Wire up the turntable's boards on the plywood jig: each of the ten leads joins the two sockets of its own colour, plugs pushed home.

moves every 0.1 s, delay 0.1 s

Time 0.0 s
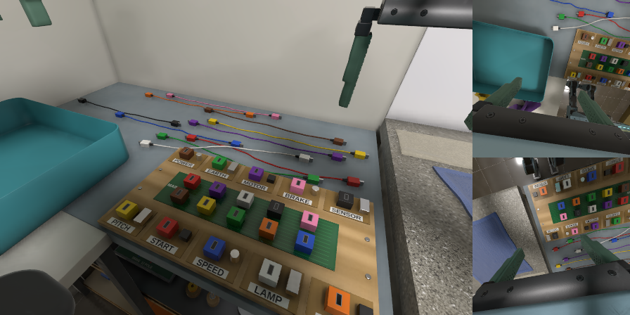C537 R545526306500600500410500545110e585494245 L424507338500600500590500457110e390479273 E526538

hold
E501510
E504532
E506556
E507566
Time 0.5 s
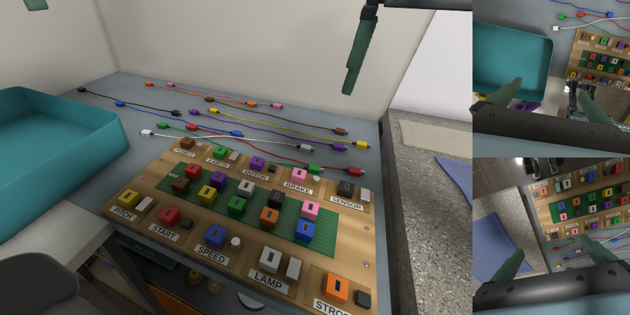C543 R546524306500600500411500546110e585492245 L425505340500600500590500456110e390477276 E527544

E506555
hold
hold
hold
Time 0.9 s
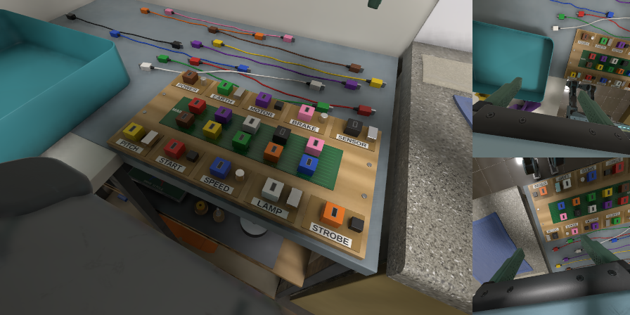C554 R547521308500600500412500547110e585489246 L428502344500600500589500454110e391473281 E528555

hold
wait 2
R500499500
R502493498501501500500
R506486494502504501500
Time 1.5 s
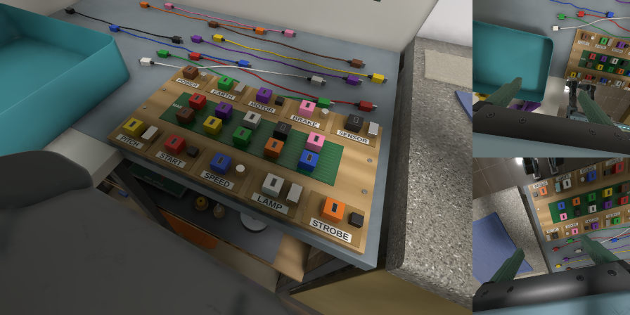C554 R547520308500600500412500548110e585488245 L428502344500600500589500454110e391473281 E528555

R514482487505513503500
R521483480509522506500
R526487475512527509500
R528492473513530511500e547515461
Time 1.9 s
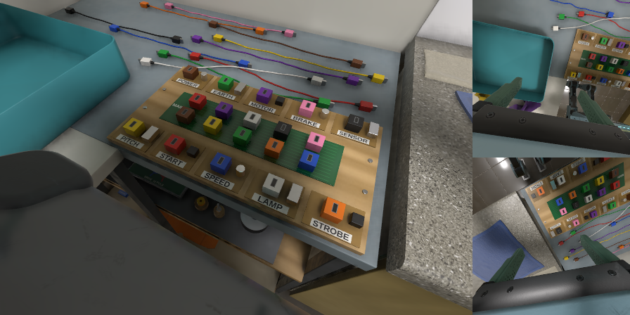C554 R556513300494599514430486570110e597486233 L428502344500600500589500454110e391473281 E528555

R528497474512530512500e546526464
R529501475511530514500e543531463
R529503474510529516500e538533461
R529504473509529517500e533533458
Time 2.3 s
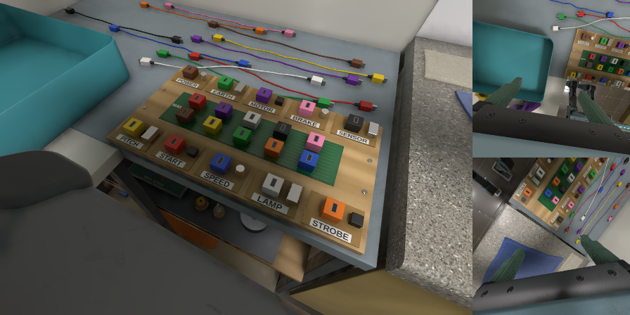C554 R568512289485592535472462588110e616499216 L428502344500600500589500454110e391473281 E528555

R529506473508528519500
R528507473508527521500
R528508474508526522500
R528509474507525523500
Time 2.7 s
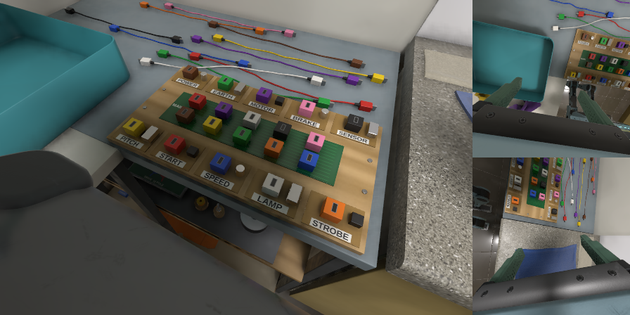C554 R580515278477581554522450584110e626513193 L428502344500600500589500454110e391473281 E528555

R528511474506524525500
R528513475506523526500
R527514475506521527500
R527515475506520528500
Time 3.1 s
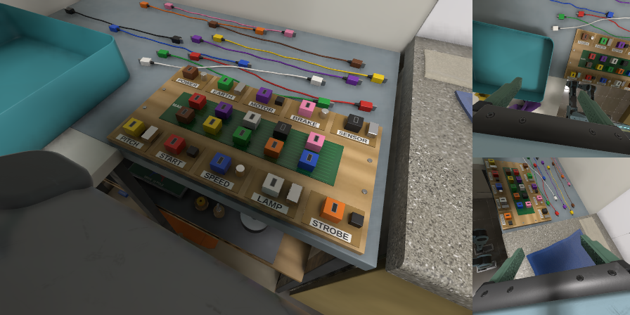C554 R592521266471565570566460564110e626527166 L428502344500600500589500454110e391473281 E528555

R526517476505518529500
R525520477504516529500
R523524479504513527500e473520453
R521527482503510522500e475519463 Le501501500
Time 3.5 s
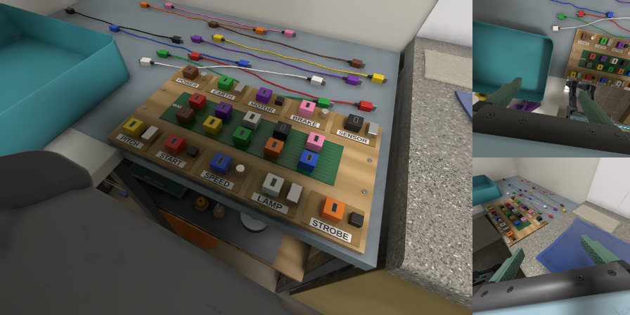C554 R601528257467548581589486544110e618535147 L428502344500600500589500454110e391473281 E528555

R515525488502506512500
R508520493500502504500
R502512497
hold
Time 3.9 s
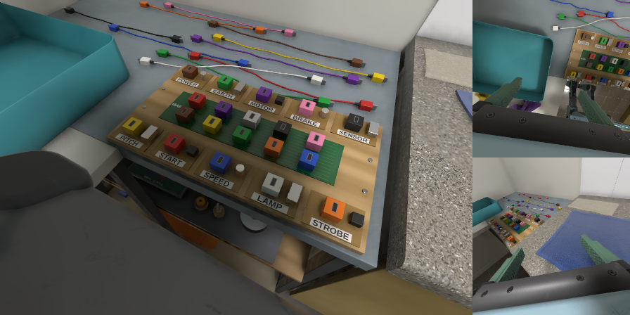C554 R607537253466541585593500537110e610540136 L428501344500600500589500453110e391473281 E528555

R500500500500500500500
hold
L501501500
L507504502
L515508504500499500500e502502509
L531517506500495498500e502507518
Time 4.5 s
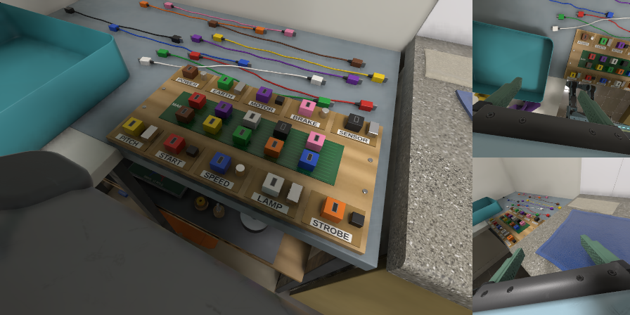C554 R607537252466541585593500537110e610540135 L429502345500600500589500454110e392473281 E528555

R500501501 L545525508499489495500e505510524
L554529509497481490500e507513527
L559529509496473486500e506516528
L560529508494469485500e507518528
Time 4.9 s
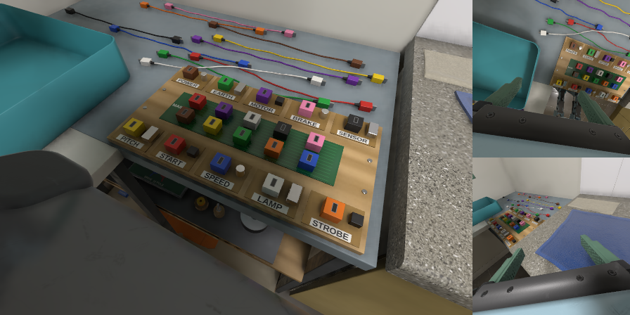C554 R607538253466541585593500537110e610540135 L450514348510599498596490473110e395479294 E528555

L560527507492469485460e508519528
L560527507490469485460e510520528
L559526508489469485460e513517524
L559525508487470485460e516517524
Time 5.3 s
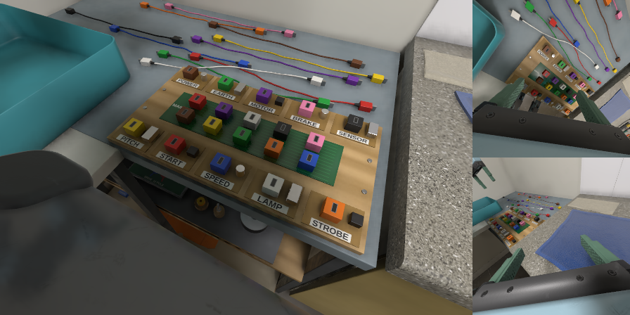C554 R607538253466541585593500537110e610540135 L475526351532595495593470521087e400487305 E528555

L559524508485471485468e516520525
L558524508483472485500e517524526
L556524509482472486500e519527526
L555523509481473486500e519528524
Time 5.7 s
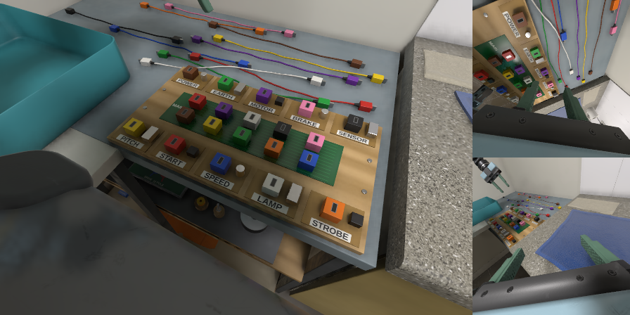C554 R607538253466541585593500537110e610540135 L497535354550586493572463559048e406493313 E528555

L554522508480474486500e521530523
L553523508478476487500e522534522
L552524508477477487500e524534520
L549525508478480488500e524535517
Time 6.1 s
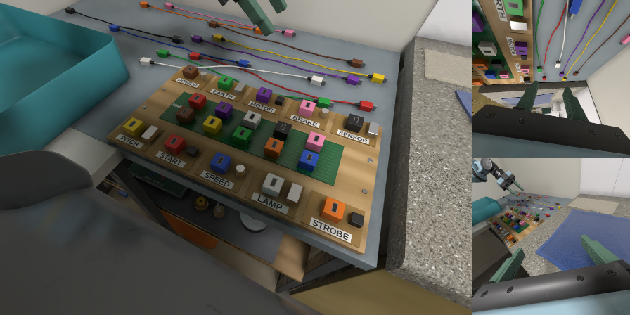C554 R607538253466541585593500537110e610540135 L520545357568573491537476590048e415506323 E528555

L543527508481484490500e526535515
L533528507488490493500e522531511
L523527505495496496500e518522507
L513520503e510516504
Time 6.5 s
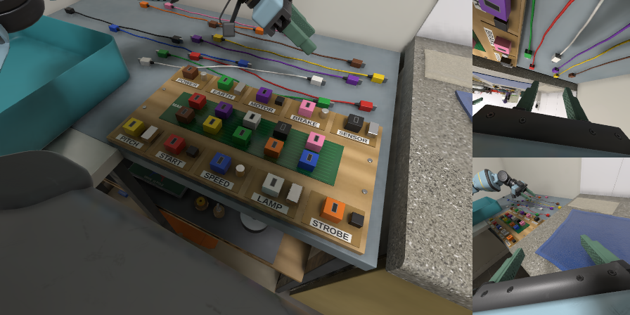C554 R607538253466541585593500537110e610540135 L538556360579560490513499599048e425519330 E528555

L506512501500499500500e504509502
L501507501e502503500
L501502500500500500500e501500500
hold
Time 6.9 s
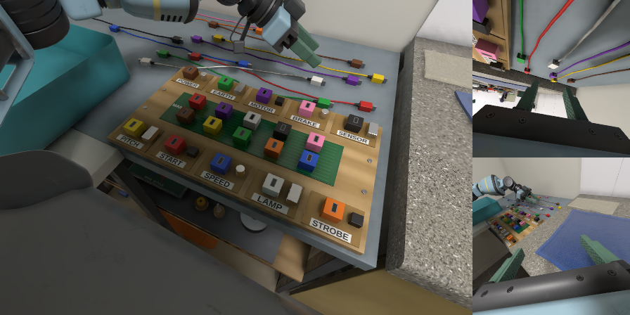C554 R607538253466541585593500537110e610540135 L542563361580559490512500599048e429524331 E528555

L500500500
L499499500
L494495501501501500500
L489492501503502501500
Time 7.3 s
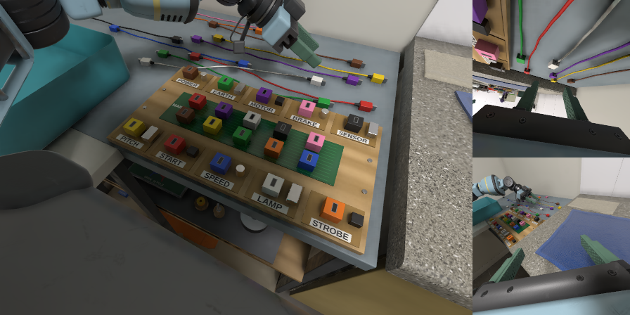C554 R607538253466541585593500537110e610540135 L541562361580559490513500599048e428524331 E528555

L481492503510506505500
L475496505518511509500
L474501506524515512500
L474504507526518513500
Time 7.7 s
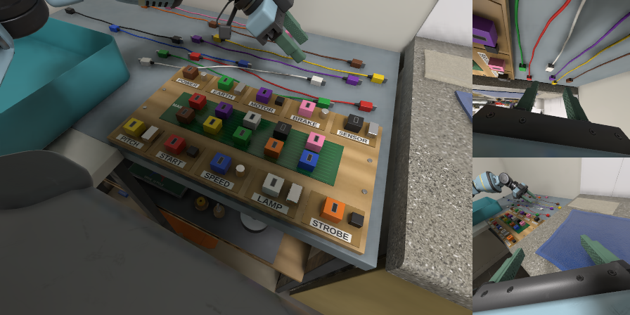C554 R607538253466541585593500537110e610540135 L532560363572569494528478594048e423519329 E528555

L474504508525520514500
L474504508524522515500
L473504507523523516500
L472503507521523517500
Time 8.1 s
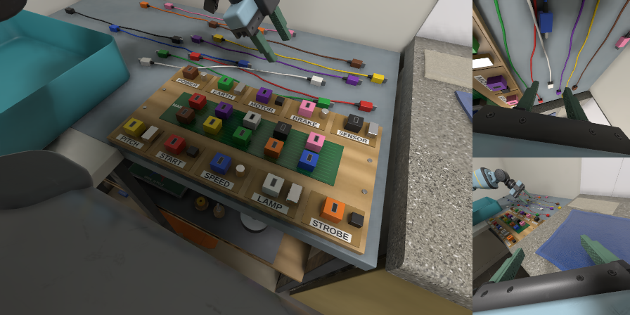C554 R607538253466541585593500537110e610540135 L520562366555584502562458566048e422514328 E528555

L471501508519524517500
L471501507517524518500
L470500507516525518500
L470500506515526519500
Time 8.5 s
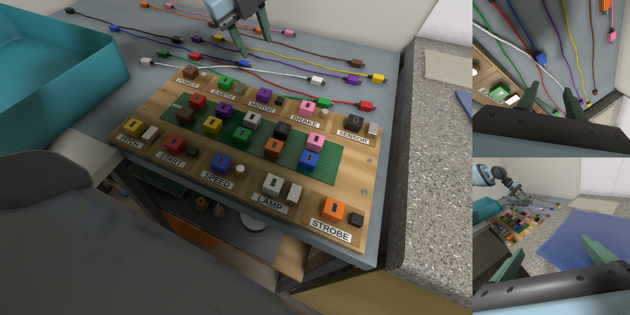C554 R607538253466541585593500537110e610540135 L508562369534593510589465527048e420510326 E528555

L469499506513527520500
L468498507511527520500e498495498
L468497507508527520500e498496498
L468497506507528521500e498496498
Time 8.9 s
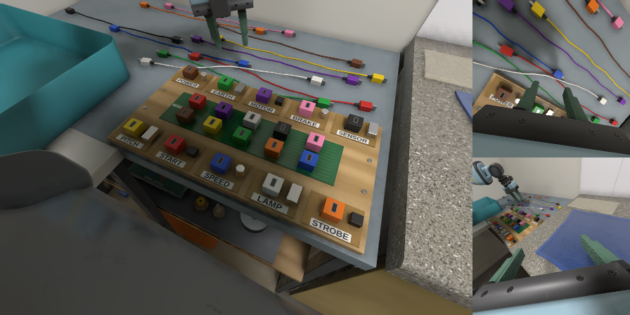C554 R607538253466541585593500537110e610540135 L494562372512598517598491484048e419507325 E528555

L468496505506528522500
L467496505504527522500
L467495505501527523500
L467496505500527524500
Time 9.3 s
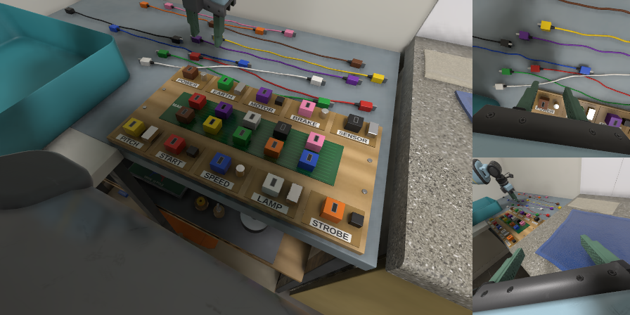C554 R607538253466541585593500537110e610540135 L480560374488597523581523446048e418504324 E528555

L468495505498527523500
L468495505496526523500
L469496504495525524500
L470497503493525525500
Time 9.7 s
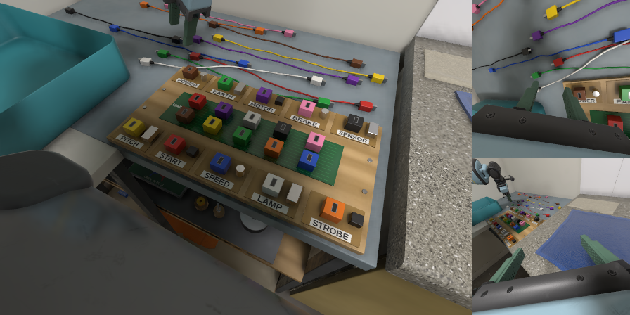C554 R607538253466541585593500537110e610540135 L466558377466590528542542419048e417502322 E528555

L471498503491524525500
L473498503490523525500
L475499503488522525500
L477499502486521525500e505501502
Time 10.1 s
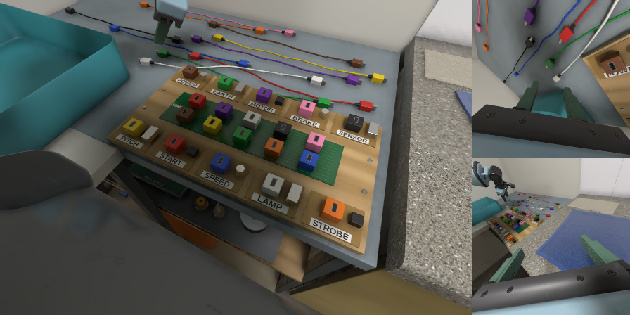C554 R607538253466541585593500537110e610540135 L453557378445577532496535406048e418500322 E528555

L479500502485519525500
L481503501484518525500
L485508501487514520500
L490512500490509515500
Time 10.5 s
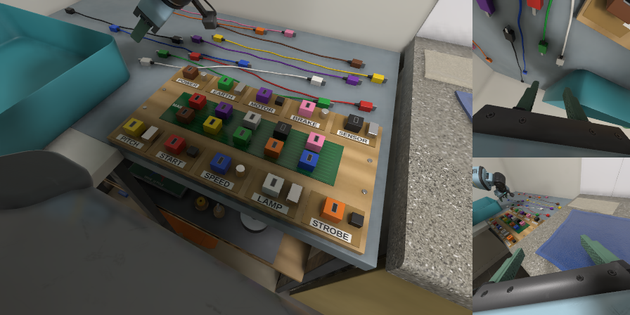C554 R607538253466541585593500537110e610540135 L445559379429562533463507407048e420501322 E528555

L495513500495505508500
L498510500
L499506500
hold
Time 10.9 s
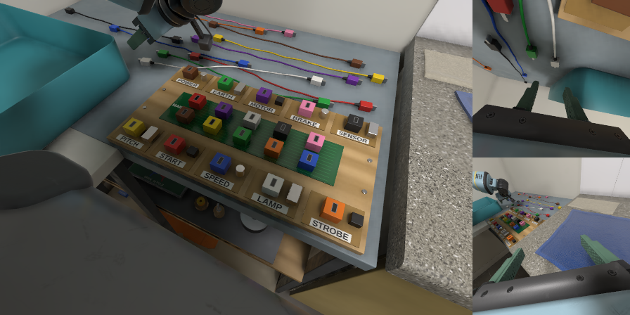C554 R607538253466541585593500537110e610540135 L444563379426559534459500409048e422502323 E528555

hold
hold
R500497500e500495499 L500497500
R500491499e497477495 L500490500e505484496
R500483499e495460493 L500482500e509472493
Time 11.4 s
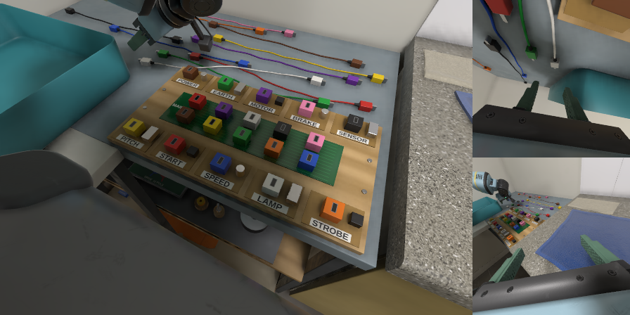C554 R607538253466541585593500537110e609537135 L444563379426559533459500409048e423501323 E528555

R500477499501500500500e495455494 L500475500e508469492
R500472500e496458496 L500472500e503473494
R500475500e497462498 L500476500e501478497
R500477501e497463498 L500478500e500481498
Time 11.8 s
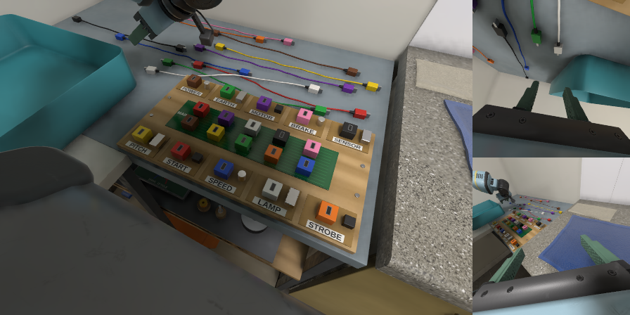C554 R607536254466540585593500538110e609530135 L445560381426559534459501409048e425498322 E528555

R500482501e497465499 L500483500e500484499
R500490501499500500500e498469499 L500490500e501488501
Re498481499 L500499500
hold
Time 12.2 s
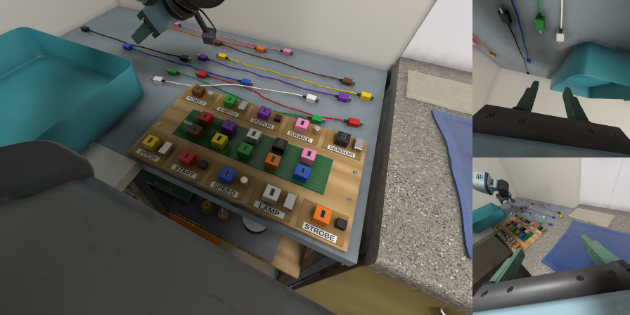C554 R609537257466541585593500537110e609524136 L446562383426559533459501409048e427500324 E528555

R500501500 L500501500499500500500
hold
hold
L501486500502499498500e492500499
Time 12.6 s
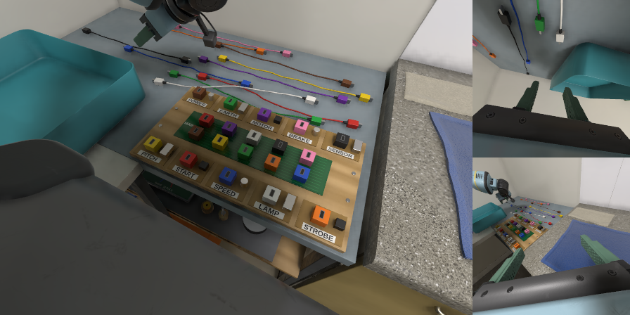C554 R609538257466541585593500537110e609523136 L446563383426559533459500409048e427500325 E528555

L502473500505496494500e486498497
L504465499510491487500
L507463498514487481500
L511464497516483477500
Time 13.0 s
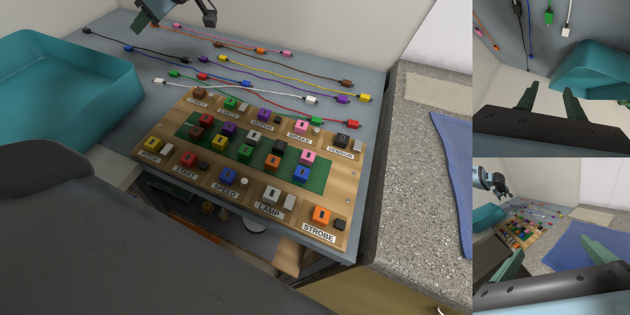C554 R609538257466541585593500537110e609523136 L448552383432565533469515406048e421497322 E528555

L515468497516480475500
L520472496514479474500
L524476495513478474500
L529481495512477474500
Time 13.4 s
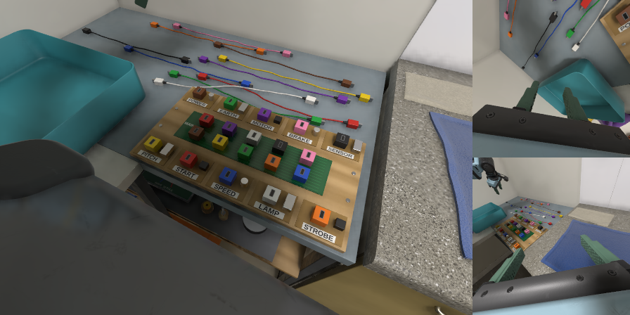C554 R609538257466541585593500537110e609523136 L454540381447579532502539408048e419494319 E528555

L532487494510476475500
L534493494508475475500
L535497494506474475500
L535501494505473475500
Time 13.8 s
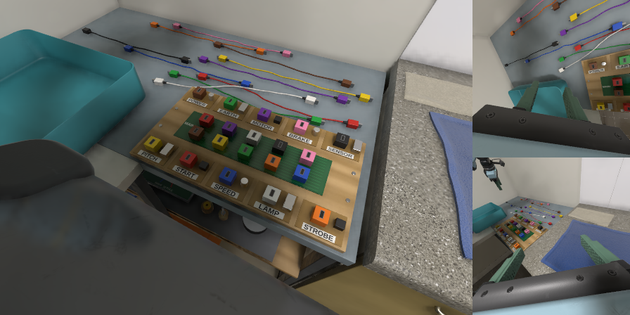C554 R609538257466541585593500537110e609523136 L469533378471591529554541427048e421492319 E528555

L535505493503473476500
L534508493501473476500
L534509494499472476500e500509506
L533511494497472476500
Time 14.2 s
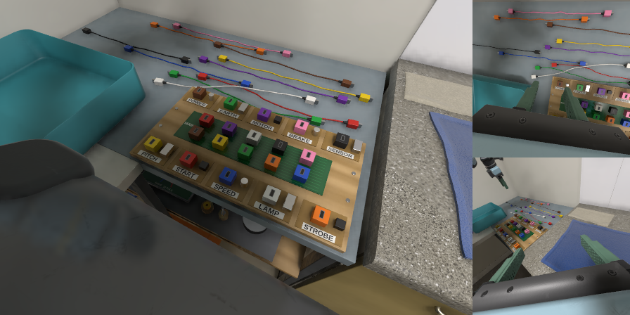C554 R609538257466541585593500537110e609523136 L484536375494597525589517458048e422494320 E528555

R500500500 L533513494495472477500
L532515494493472477500
L532515494491472478500
L531516494489473478500
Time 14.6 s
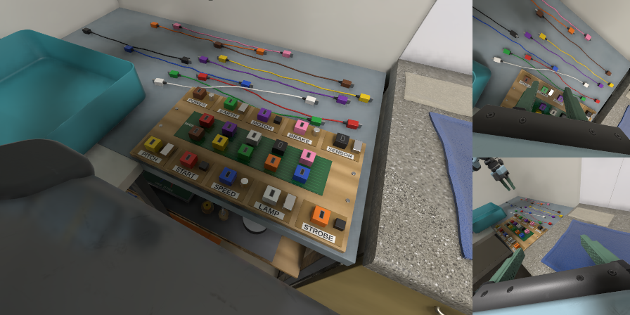C554 R609538257466541585593500537110e609523136 L498542373518597519598482499048e422499323 E528555

L531517494488473479500
L531518495486473480500
L531519495483474480500
L530520494481475480500
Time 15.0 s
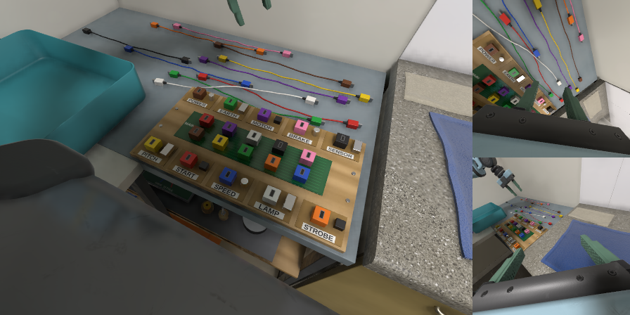C554 R609538257466541585593500537110e609523136 L512549370540591512581459543048e422504325 E528555

L529520494481476481500
L528521494479477482500
L528522494477477483500
L528522495475479484500
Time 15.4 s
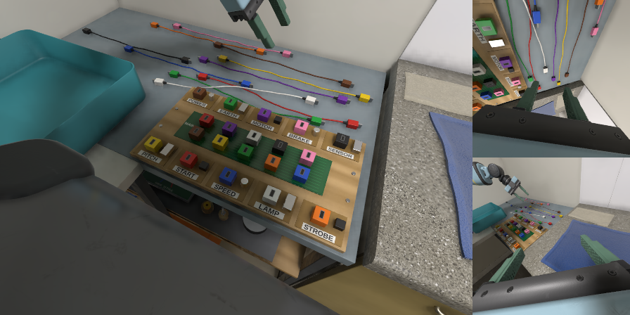C554 R609538257466541585593500537110e609523136 L523557368559581505551459575048e422509328 E528555

L527523495475481484500
L527526495474482485500
L527528495476484487500
L525530495483489491500
